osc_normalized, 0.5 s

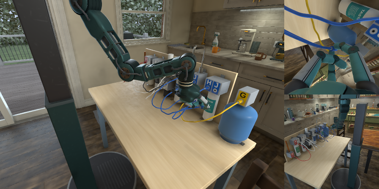R 441 -409 218, 63 -27 -73, 68 -28 68, 22, tips 0 29 107, 13 8 153, -11 7 151. Base. Camera -92 -735 579, 47 75 -46, 85 -53 0

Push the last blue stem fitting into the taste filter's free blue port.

[0.480, 0.162, 0.275, 0.004, 0.031, 0.489, 0.91, 0.000, 0.000, 0.000, 0.000, 0.000, 0.000, 0.000, 0.000, 0.000, 0.000, 0.000, 0.000]
